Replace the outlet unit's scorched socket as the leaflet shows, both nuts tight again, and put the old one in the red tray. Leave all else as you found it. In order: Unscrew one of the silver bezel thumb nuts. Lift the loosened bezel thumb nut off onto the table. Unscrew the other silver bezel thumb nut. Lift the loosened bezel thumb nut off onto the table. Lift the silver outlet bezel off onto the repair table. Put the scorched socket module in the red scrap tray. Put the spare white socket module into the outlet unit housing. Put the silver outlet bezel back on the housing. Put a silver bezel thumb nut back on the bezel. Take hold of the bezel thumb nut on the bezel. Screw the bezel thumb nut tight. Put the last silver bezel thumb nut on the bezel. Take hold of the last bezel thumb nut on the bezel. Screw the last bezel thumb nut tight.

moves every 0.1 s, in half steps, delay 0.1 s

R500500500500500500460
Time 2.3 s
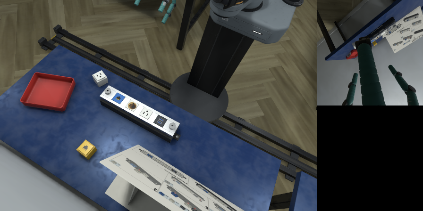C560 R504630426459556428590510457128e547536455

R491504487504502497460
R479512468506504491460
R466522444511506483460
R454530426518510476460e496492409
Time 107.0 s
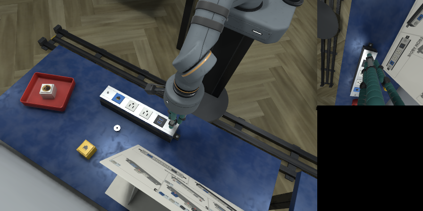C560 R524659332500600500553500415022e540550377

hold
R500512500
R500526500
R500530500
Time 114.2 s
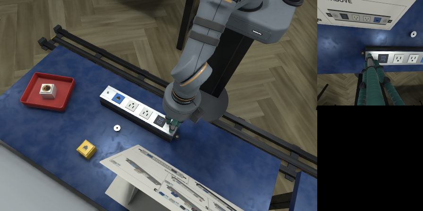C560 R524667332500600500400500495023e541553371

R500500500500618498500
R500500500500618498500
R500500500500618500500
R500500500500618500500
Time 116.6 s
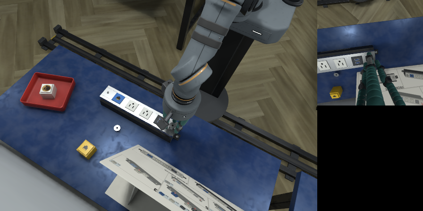C560 R524668332500600500594500533031e544551368

R500500500500382500500
R500500500500382500500
R500500500500384500500
R500500500500384500500
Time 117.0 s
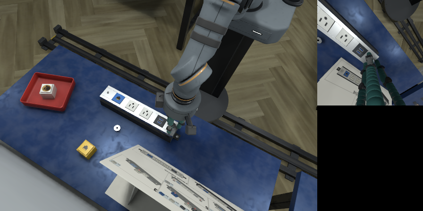C560 R524668332500600500533500594031e543551369

R500500500500382500500
R500500500500382500500
R500500500500382500500
R500500500500382500500
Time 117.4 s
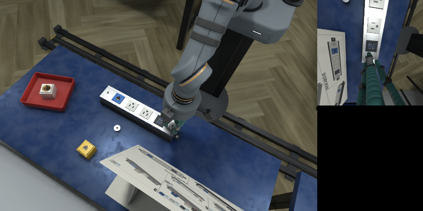C560 R524668332500600500447500585031e542552370

R500500500500382500500
R500500500500382500500
R500500500500382500500
R500500500500382500500
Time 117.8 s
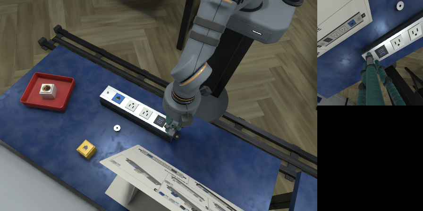C560 R524668332500600500401500511031e541553371

R500500500500384502500
R500500500500382502500
R500500500500382500500
R498500500500382500500
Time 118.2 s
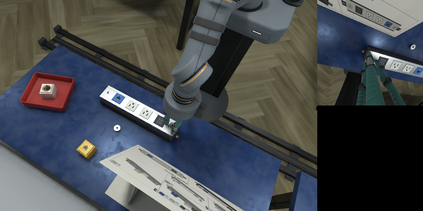C560 R524668332500600500429500430031e540553372

R500500500500382500500
R500500500500382502500
R500500500500400502486
R500500500500482500500
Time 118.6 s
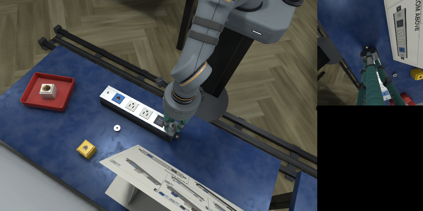C560 R524667332500600500506500400030e539554373

R500502500500570498500
R500502500500610500500
R500502500500618500500
R500502500500620498500
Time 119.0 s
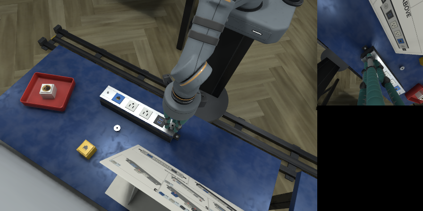C560 R524668332499600500442499419022e540553372

R500502500500618498500
R500500500500618498500
R500500500500618498500
R500500500500618498500
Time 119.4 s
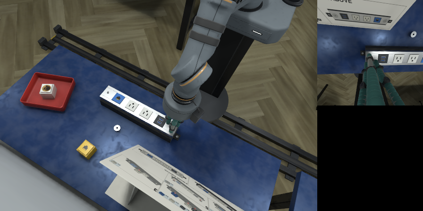C560 R524668332500600500400500495022e541553371

R500500500500618498500
R500502500500618498500e498500500
R500502500500618498500
R500502500500618498500
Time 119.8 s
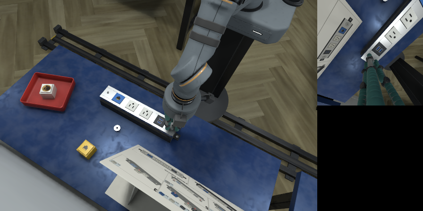C560 R524668332500600500434500575022e541552370

R500502500500618500500
R500502500500618500500
R500502500500618500500
R500502500500618500500
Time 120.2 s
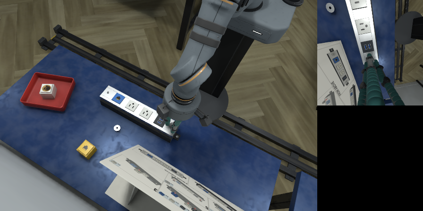C560 R524668332500600500517500599022e542552369

R500502500500618500500
R500502500500618498500
R500502500498618498500
R500502500500618500500
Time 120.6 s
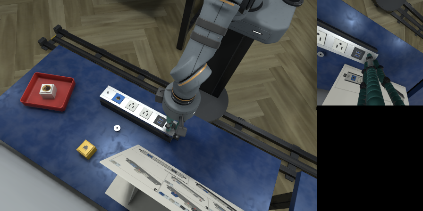C560 R524668332500600500588500548022e544551368

R500502500500618500500
R500502500500618500500
R500500500500610500500
R500500500500568498500
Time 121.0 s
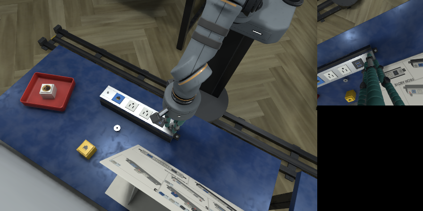C560 R524668332500600500593500464022e546551367

R500500500500524498500
hold
hold
R500500500500450500510
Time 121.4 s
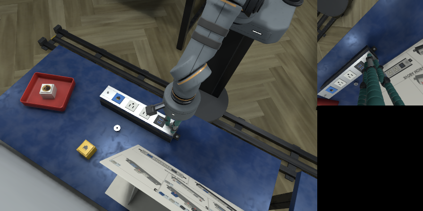C560 R524668332500600500589500454022e546551367

R500500500500400502509
R500500500500382502500
R500500500500382500500
R500500500500382500500
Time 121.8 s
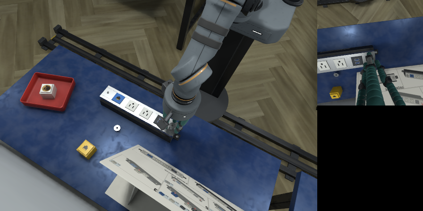C560 R524668332500600500594500533031e545551367

R500500500500382500500
R500500500500382500500
R500500500500382500500
R500500500500382500500
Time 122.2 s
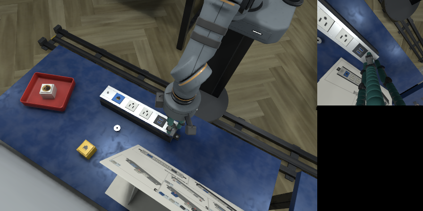C560 R524668332500600500533500595031e543551368

R500500500500384500500
R500500500500384500500
R500500500500382500500
R500500500500382500500
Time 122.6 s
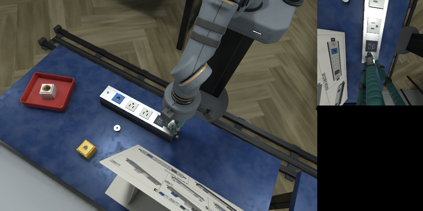C560 R524668332500600500447500585031e542552370

R500500500500382500500
R500500500500382500500
R500500500500382500500
R500500500500382500500
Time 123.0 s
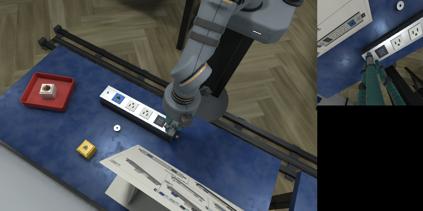C560 R524668332500600500401500511031e541552371

R500500500500382500500
R500500500500384502500
R500500500500384502500
R500500498500382500500
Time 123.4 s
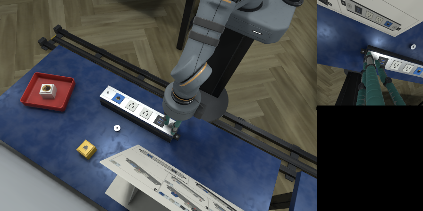C560 R524668332500600500429500430031e540553372

R498500500500382500500
R500502500500382500500
R500502500500398500486
R500500500500482500500
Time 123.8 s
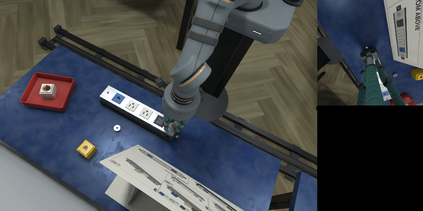C560 R524668332500600500506500400030e539554373

R500500500500570500500e499502504
R500500500500610500500
R500500500500618500500
R500500500500620498500
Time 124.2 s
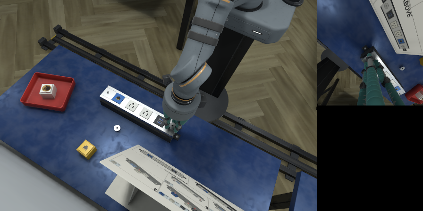C560 R524668332500600500442500419023e540554373

R500500500500620498500
R500500500500618498500
R500500500500616498500
R500500500500618498500
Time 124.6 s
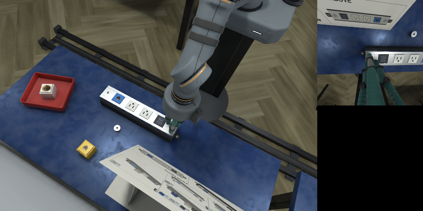C560 R524668332500600500401500484023e540553372

R500500500500618498500
R500500500500618500500
R500500500500618500500
R500500500500618498500
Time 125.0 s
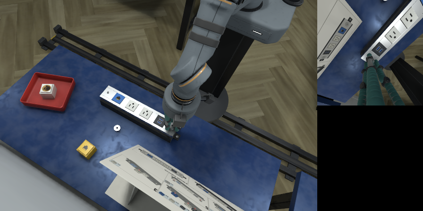C560 R524668332500600500434500575023e541552370

R500500500500618498500
R500500500500618500500
R500500500500618500500
R500500500500618500500
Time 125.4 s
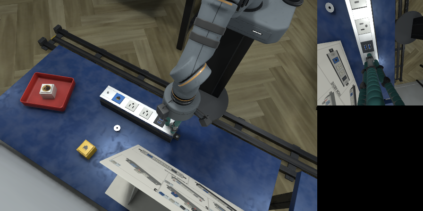C560 R524668332500600500518500598023e542552369

R500500500500618500500
R500500500500618500500
R500500500500618500500
R500500500500618500500
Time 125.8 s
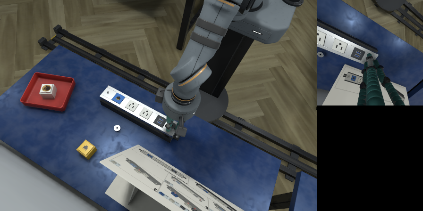C560 R524668332500600500588500548023e544552368

R500500500500618498500
R500500500498618498500
R500500500500610500500
R500500500500568500500
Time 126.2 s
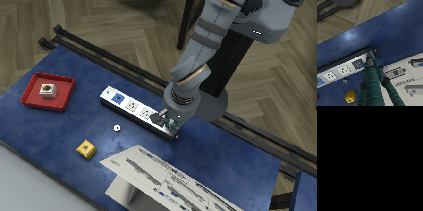C560 R524668332500600500593500463022e546552367

hold
hold
R500500500500500500500
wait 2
R500500500500450500510
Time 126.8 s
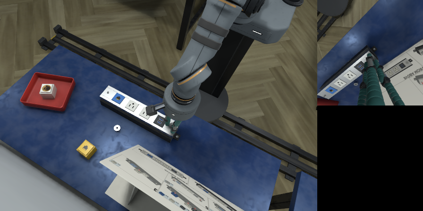C560 R524668332500600500589500454022e546552367

R500500500500402502508
R500500500500386502500
R500500500500384500500
R500500500500384500500e486502509
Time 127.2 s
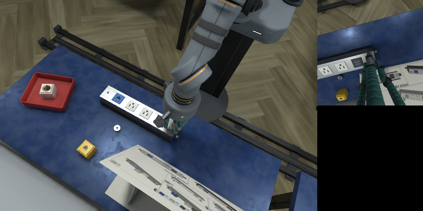C560 R524668332500600500598500521031e545551367

R500500500500384500500
R498498500500384500500
R500500500500384500500
R502500500500384500500
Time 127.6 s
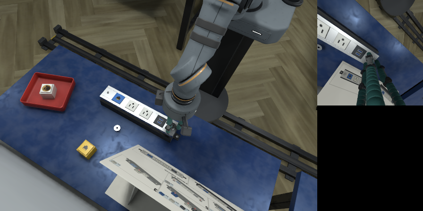C560 R524668332500600500546500589031e543552369

R500500500500384500500
R500500500500384500500
R500500500500384500500
R500500500500384500500
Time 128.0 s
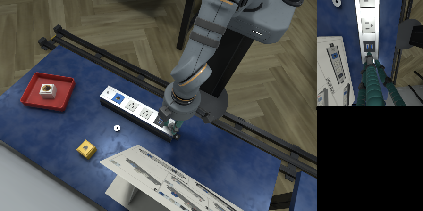C560 R524668332500600500460500592031e542552370

R500500500500384500500
R500500500500384500500
R500500500500384500500
R500500500500384500500
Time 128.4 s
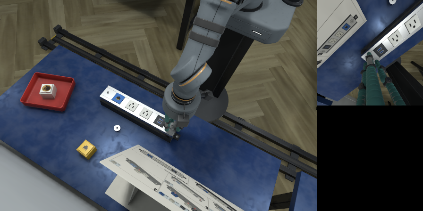C560 R524668332500600500404500527031e541553371

R500500500500384502500
R500500500500384502500
R500500498500382500500
R498500500500384500500
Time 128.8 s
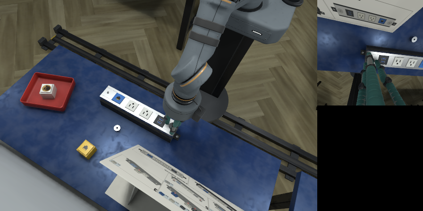C560 R524668332500600500418500443031e540554372

R500500500500384500500
R500500500500384502500
R500500500500384502500
R500500500500384500500
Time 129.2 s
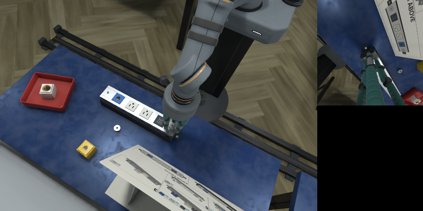C560 R524668332500600500492500400031e539554373

R500500500500392500500
R500500500500432500500
R502500500500476500500
R500500500
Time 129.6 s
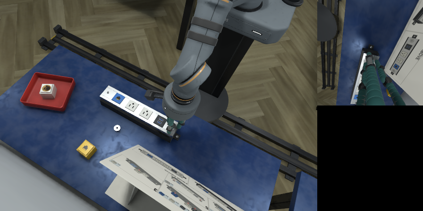C560 R524668332500600500553500415031e539555374

hold
R498500500500510500486
R500500500500550500500
R500500500500592500500
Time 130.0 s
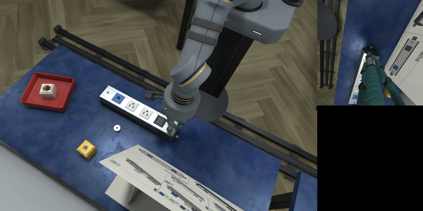C560 R524668332500600500546500411028e539555373

R500500500500612500500
R500500500500616500500
R500500500500616498500
R500500500500616498500
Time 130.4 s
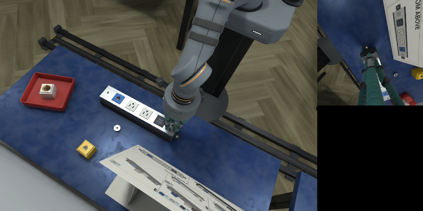C560 R524668332500600500465500406022e540554372

R500500500500616498500
R500500500500616498500
R500500500500616498500
R500500500500618498500e498500500
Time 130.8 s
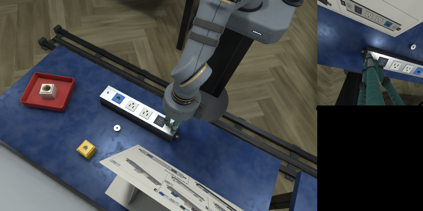C560 R524668332500600500406500467022e541553371

R500500500500618498500
R500500500500616498500
R500500500500616498500
R500500500500616500500
